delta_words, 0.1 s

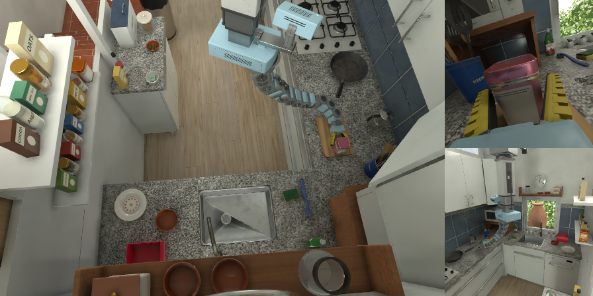R 743 1719 650, 8 0 -100, -100 0 -8, 90. Base. Camera 1806, -2 94 35, 100 2 0

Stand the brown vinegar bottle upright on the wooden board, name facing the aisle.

R left 2 up 2 away 23 B500500500
